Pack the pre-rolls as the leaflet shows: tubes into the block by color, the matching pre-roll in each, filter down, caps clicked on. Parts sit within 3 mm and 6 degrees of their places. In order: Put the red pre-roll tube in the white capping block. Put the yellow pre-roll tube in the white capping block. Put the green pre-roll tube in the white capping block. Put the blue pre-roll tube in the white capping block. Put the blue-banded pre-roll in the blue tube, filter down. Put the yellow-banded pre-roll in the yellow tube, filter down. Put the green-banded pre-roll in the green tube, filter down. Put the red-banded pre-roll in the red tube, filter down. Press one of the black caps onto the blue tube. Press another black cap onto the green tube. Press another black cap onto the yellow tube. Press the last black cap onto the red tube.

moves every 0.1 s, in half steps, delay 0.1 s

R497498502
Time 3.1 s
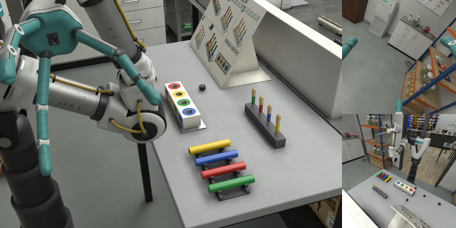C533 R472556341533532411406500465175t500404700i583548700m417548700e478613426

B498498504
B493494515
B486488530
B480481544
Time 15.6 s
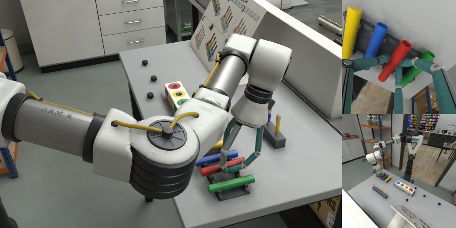C533 R528656427471595492527500404013t500474701i505502699m494503699e492587360

R460416582517474452500
R445426612524468440500
R436438635529464437500
R432450647533462437500e500512512
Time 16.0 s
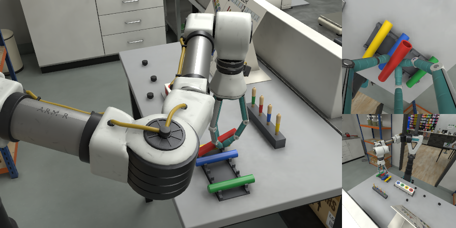C533 R524644440497600499541500409013t500474701i505502699m493502699e492584357

R431458650537462439500e500518519
R432464651539462442500
R434468650543462445500
R435474652545464448500
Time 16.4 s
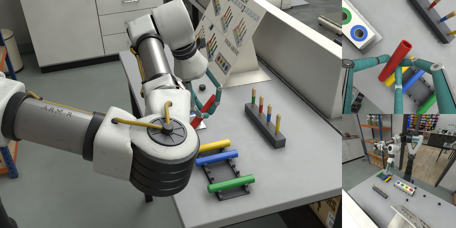C533 R517638465528594520559499419013t500474701i505502699m493502699e493587361

R437478651546464450500e487558532
R437482651549464450500e483566532
R438488650551462454500e466592533
R439494652555462456500e445624532
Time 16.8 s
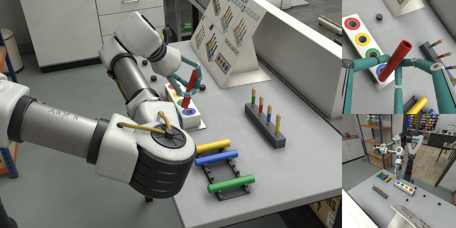C533 R509634491545575548573500432013t500474701i505502699m493502699e491595368

R444504648554464459500e417658533
R449512641554466461500e397666532
R458524617548472467500e392650523
R468530589541478474500e398624515
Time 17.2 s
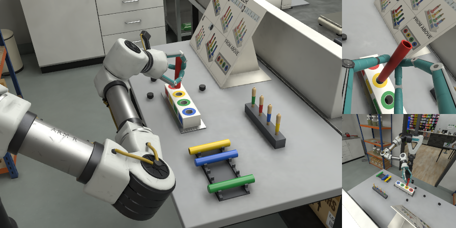C533 R500632517546547575585501448013t500474701i505502699m493502699e481616375

R479526553527486483500e425582505
R491518527
hold
hold
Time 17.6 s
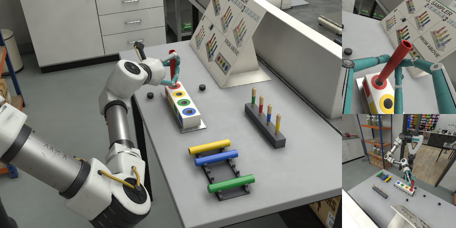C533 R497635526543532584589500455013t500474701i505502699m493502699e468632378

hold
R497498499502500499500
hold
hold
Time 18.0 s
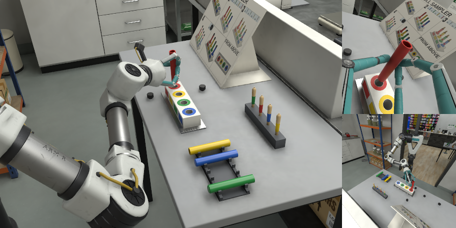C533 R497635527543531585589500455013t500474701i505502699m493502699e467633378

hold
R495506503494500502500
R495514503488500503500
R495518503
R495522503
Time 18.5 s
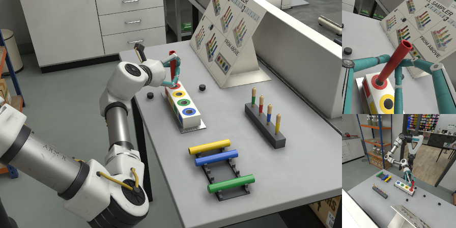C533 R497636527543533584589499455013t500474701i505502699m493502699e468632378

R496528500496500500500
R496536500
R497542499e490510492
R498544501
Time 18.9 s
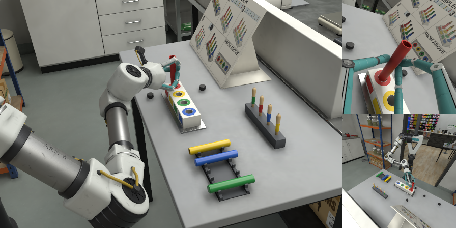C533 R497641527543536583589498455013t500474701i505502699m493502699e467633379

R498536501
R497528499
hold
hold
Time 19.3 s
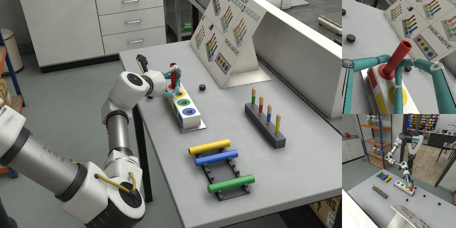C533 R497648527543536583589498455013t500474701i505502699m493502699e465635378

hold
hold
hold
Rt500494500i501502500m502502500
Rm503502500
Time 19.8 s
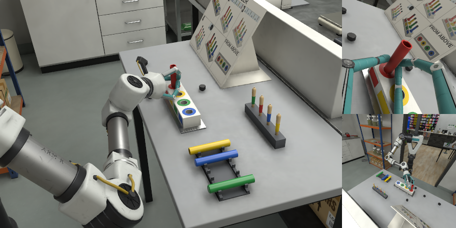C533 R497649527543536583589498455013t500474701i505502699m493502699e465635378

Rt500495499i501503500m504503500
Rt500495499i500501500m501500500
Rt500495499i499499500
Rt500494500m499498500
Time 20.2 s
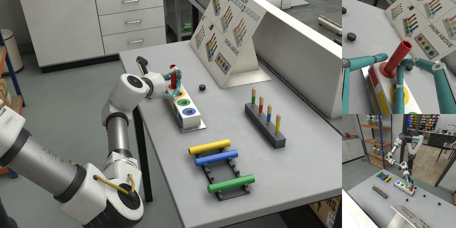C533 R497649527543536583589498455020t500467700i507505700m496505700e465635378

Rt500497500
hold
hold
R493488485
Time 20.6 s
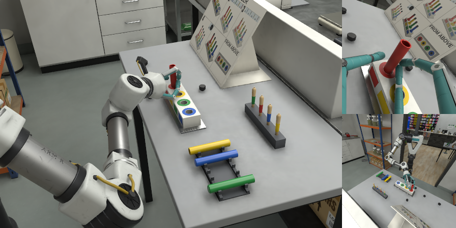C533 R497649527543536583589498455022t500462700i506504700m494503700e465635378

R490478466500502500500
R490470435494514502500e508490460
R496466408487528506500e508490460
R509472386481540512500e504492462
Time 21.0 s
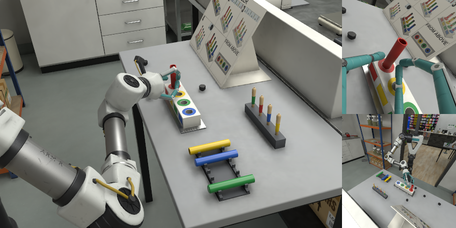C533 R496646521545538581588498452022t500462700i506504700m494503700e465635374

R522480370479548516500e501496464
R531488362478550518500e496498464
R538494358478552518500e477516472
R543500357479552520500e472520475
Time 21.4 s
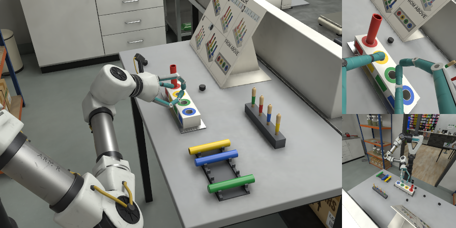C533 R501644499559550564574499432022t500462700i506504700m494503700e465634368

R545506358481554522500e470520479
R548506359483554522500e463526483
R549510360487552525500e468522483
R549514363488552526500e476516480
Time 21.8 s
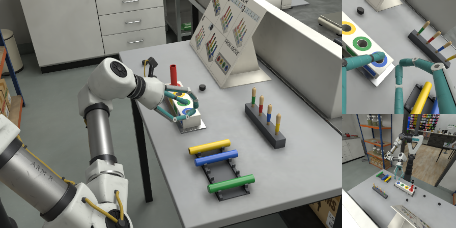C533 R509645476567562541553499415022t500462700i506504700m494503700e461637364

R547516371490548525500
R540518390491542523500e480512487
R531518414495534518500e473520498
R518514446496522512500e474520504
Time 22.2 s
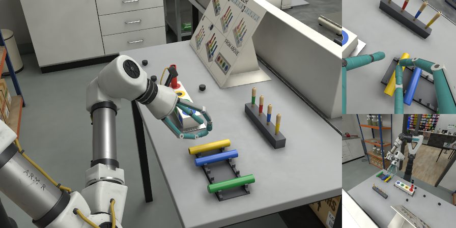C533 R516649455565573521530501405022t500462700i506504700m494503700e457639361

R508508471
hold
hold
hold
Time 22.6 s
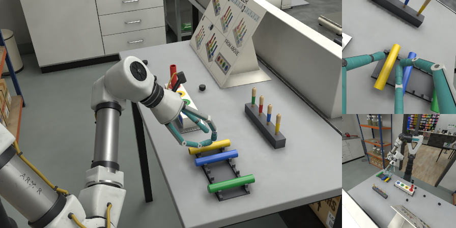C533 R518651449564576516524500403022t500462700i506504700m494503700e454641362

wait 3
R498496501
hold
hold
R497516499500496500500
R499532498499494498500
R499544498499494498500
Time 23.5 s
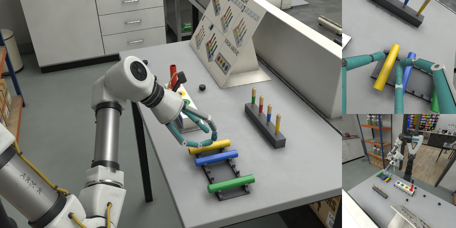C533 R518651449564575516524500403022t500462700i506504700m494503700e454642362

R497544499
R496536505
R495524508e494500490
R494514509
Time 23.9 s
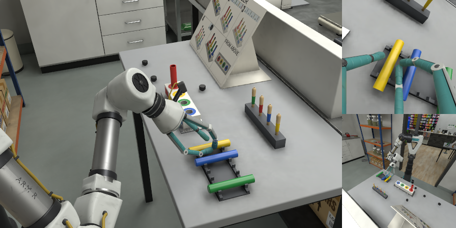C533 R519658449564575517526500404022t500462700i506504700m494503700e451643358

hold
hold
hold
hold
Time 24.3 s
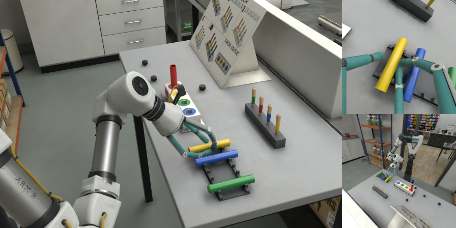C533 R518660450564575517526500404022t500462700i506504700m494503700e450643358

R497496499t500508500
Rt500506500m500500499
Rt500506500
Rt500506500
Rt500506500
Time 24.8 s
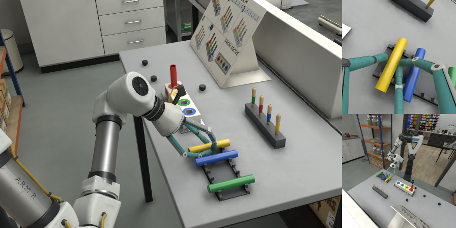C533 R518660450564575517526500404018t500468700i506504700m494503699e450643358

Rt500506500m500500501
Rt500506500
Rt500506500m501499501
Rm502498501
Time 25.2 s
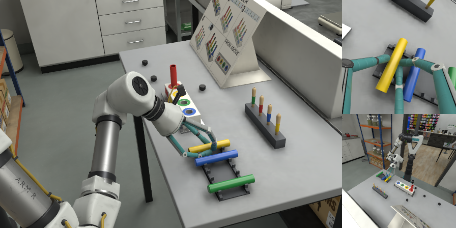C533 R518660450564575517526500404015t500473701i506504700m494504700e450643358

Ri499499500m503497500
Ri498498499m503496498
Rm501497498
hold
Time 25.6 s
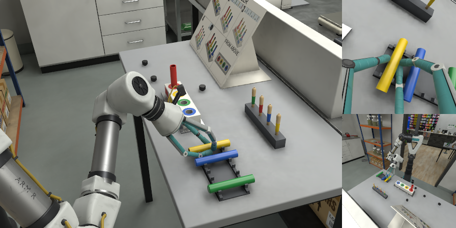C533 R518660450564575517526500404014t500474701i506504700m495504701e450643358

hold
R497476499
R497454502497496499500
R495430510485482495500
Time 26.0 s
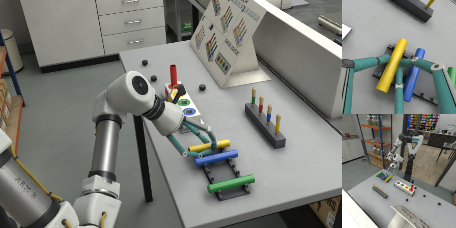C533 R518659450564575517527500404014t500474701i506503700m494504700e451642358

R491422523469462489500e564460519
R484426543449440483500e584444528
R477438562434424478500e592434537
R471448577425414474500e589432551
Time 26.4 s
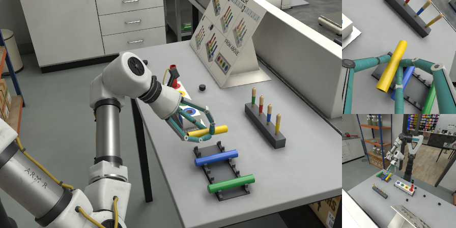C533 R517647454565574518546481413014t500474701i505504699m494504700e459638362

R467454587420410475500e583430561
R465460591417408474500e575430571
R465462595417408474500e568428578
R464466596416408472500e561428582
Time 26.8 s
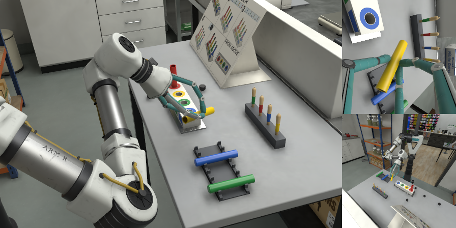C533 R513641468567572518572443460014t500474701i505504699m494504700e472627372

R463468599416410472500e554426586
R462472602416410472500e549424590
R462474602416410472500e541420592
R463478603414412472500e535418594
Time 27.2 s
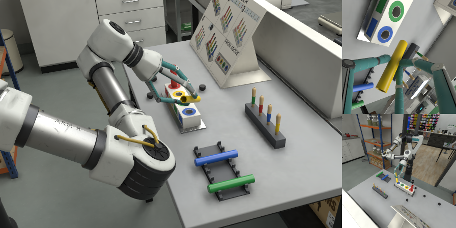C533 R507636484569570518565429526014t500474701i505504699m494504700e481616387

R463480603414412472500e526416594
R463484603414412472500e519414597
R462490602414414472500e510414595
R463496599414416472500
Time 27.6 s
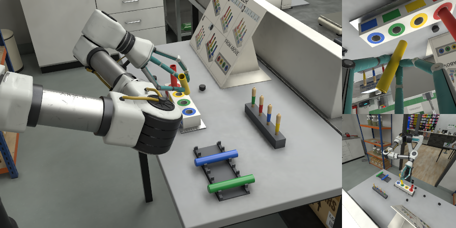C533 R502633500571568519529448580014t500474701i505504699m494504700e486603403

R464504593416420472500
R470514580428430476500
R477520562443444481500
R484516538464464487500
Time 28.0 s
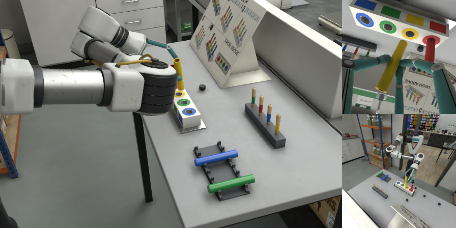C533 R497635514572566519485487598014t500474701i505504699m494504700e485591418

hold
R495502508492492498500
hold
hold
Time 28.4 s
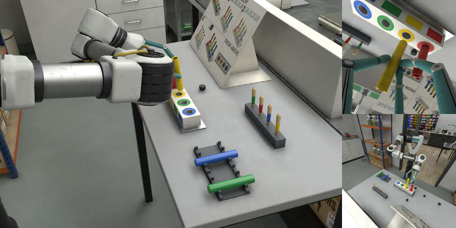C533 R496637518573566520474500596014t500474701i505504699m494504700e484588422

hold
R500502500494500513500
R501506502489500524500
R501508502488500522500
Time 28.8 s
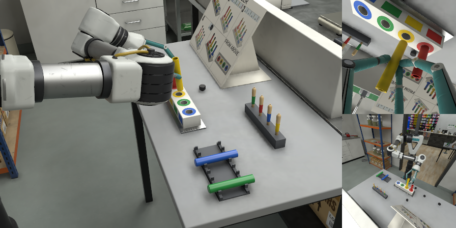C533 R496637518570568519473501596014t500474701i505504699m494504700e484588422

R499510503492500514500
R498512501
R496518500
R497526499e499506498
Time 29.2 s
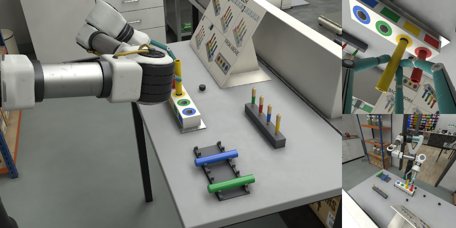C533 R496640518565575516473503596014t500474701i505504699m494504700e484588422

R497534499
R498540501
R497542502
R497536502
